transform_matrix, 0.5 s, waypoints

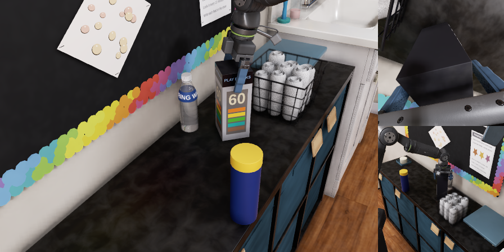R 330 -513 188, 20 -1 -98, 7 100 0, 110. Camera 642 316 664, -17 -79 -59, -97 25 -6
matrix: -0.976 0.071 0.204 0.330 0.070 0.997 -0.013 -0.513 -0.204 0.002 -0.979 0.188; gripper: 0.110

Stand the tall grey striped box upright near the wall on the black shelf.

matrix: -0.977 0.071 0.203 0.330 0.070 0.997 -0.012 -0.514 -0.204 0.002 -0.979 0.188; gripper: 0.082
